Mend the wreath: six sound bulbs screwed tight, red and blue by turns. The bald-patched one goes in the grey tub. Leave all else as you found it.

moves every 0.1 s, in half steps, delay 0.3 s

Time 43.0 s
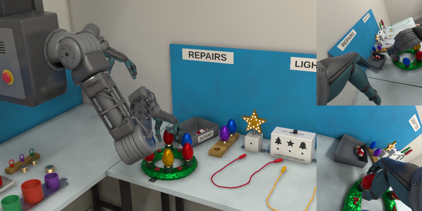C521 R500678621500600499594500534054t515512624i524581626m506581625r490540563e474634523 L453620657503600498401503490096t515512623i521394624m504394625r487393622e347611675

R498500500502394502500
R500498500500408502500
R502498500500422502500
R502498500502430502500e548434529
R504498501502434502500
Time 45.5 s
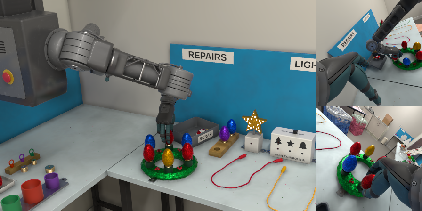C521 R500677621500600500469500405041t515518624i524574626m506574625r490541566e508600563 L453620657503600498401503490096t515512623i521394624m504394625r487393622e347611675

Rt501525494i498490497m500490496r500500497
R500500502500502500500t502530491i498486496m499487495
R500500500500510500500t502528492r500500497
R500500500500526500500t502529492i498485496m499486495r500500497
R500500500500550500500t502528492
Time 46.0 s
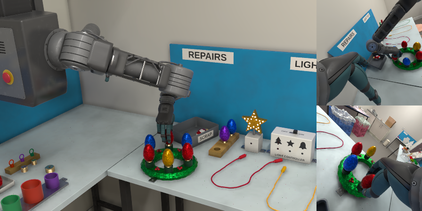C521 R500677621500600500472500404037t515520624i524572625m507572625r490541564e509598564 L453620657503600498401503490096t515512623i521394624m504394625r487393622e347611675

R498500500500570500500r500500497
R498500500500590500500
R498500500500600500500m500486496r500501497e509500447
R500500500500604500500
R500500500500606500500
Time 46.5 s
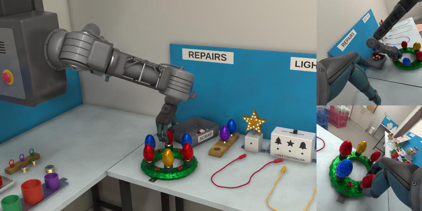C521 R500677621500600500435500424036t516520624i523572625m506572625r490541559e509600561 L453620657503600498401503490096t515512623i521394624m504394625r487393622e347611675

R500500500502606502500r500501499
R500500500502606502500e509476412
R500500500500606500500
R500500500500602500500
R500500500502594500500
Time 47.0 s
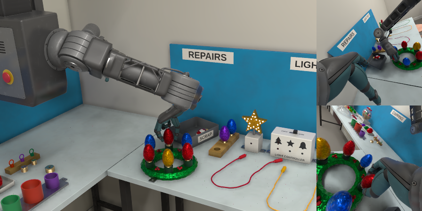C521 R500677621500600500401500511036t515520624i523572625m506572625r490542557e511599542 L453620657503600498401503490096t515512623i521394624m504394625r487393622e347611675

R502500500502588500500
R502502500500576500500
R502500500500564500500
R500500500500556500500
R500502498502554500500
